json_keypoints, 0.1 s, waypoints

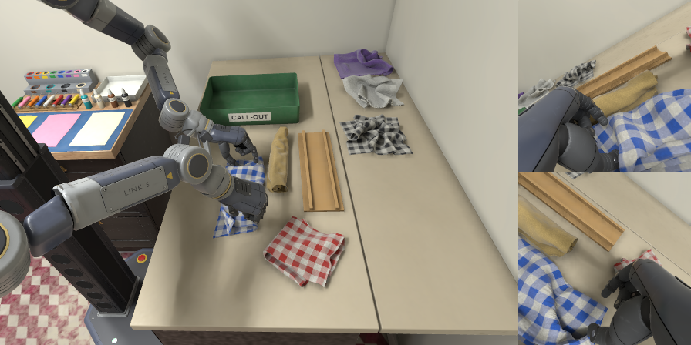R 516 -125 53, -13 14 -98, 98 15 -10, 24, tips 15 19 124, 15 74 125, 6 43 75, -10 40 66, -21 39 60. L 497 76 25, 36 -13 -93, -93 -11 -34, 23, tips 15 -21 124, 15 -74 126, 7 -43 74, -10 -40 66, -22 -39 59. Base. Camera 602 -599 641, -8 71 -70, 100 4 -7
{"right": {"points": [531.5, -142.0, 170.5, 494.7, -128.5, 55.0, 538.2, -122.0, 50.3], "thumb": [15.2, 19.4, 124.3], "index": [15.4, 74.0, 125.3], "middle": [6.0, 43.2, 74.6], "ring": [-10.0, 40.0, 66.5], "little": [-21.5, 38.8, 59.6]}, "left": {"points": [454.5, 92.0, 135.9, 477.3, 74.2, 17.5, 517.3, 78.8, 32.3], "thumb": [15.3, -20.6, 124.3], "index": [15.3, -73.8, 125.5], "middle": [6.6, -43.1, 73.7], "ring": [-9.8, -40.3, 65.8], "little": [-21.7, -39.2, 59.1]}, "base": [0.0, 0.0, 0.000]}

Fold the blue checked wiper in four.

{"right": {"points": [529.4, -142.7, 171.0, 494.5, -128.6, 55.1, 537.4, -122.6, 51.0], "thumb": [15.0, 19.3, 124.3], "index": [15.1, 74.3, 125.0], "middle": [6.0, 43.7, 74.4], "ring": [-10.1, 40.0, 66.8], "little": [-21.1, 39.0, 58.8]}, "left": {"points": [447.2, 92.4, 133.7, 468.8, 74.5, 14.8, 511.3, 79.4, 30.5], "thumb": [14.2, -18.0, 124.6], "middle": [6.6, -43.1, 73.8], "ring": [-9.8, -40.3, 65.9], "little": [-21.5, -39.2, 59.1]}, "base": [0.0, 0.1, 0.000]}
